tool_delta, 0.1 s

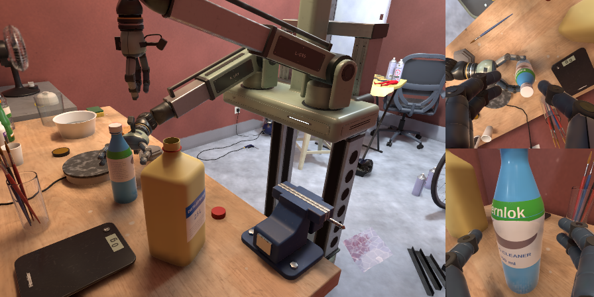R -286 408 769, -7 11 -99, -100 0 7, 105, tips 0 -62 145, 12 60 147, -12 60 147. L -219 202 772, 0 100 0, 0 0 -100, 50, tips 0 34 145, 12 -33 146, -12 -33 146. Camera 529, 1 43 90, 100 -1 0

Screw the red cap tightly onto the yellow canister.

R501500468500500500499t500501500i500500500m500500500 L500500500500500500501t500500500i500499500m500500500
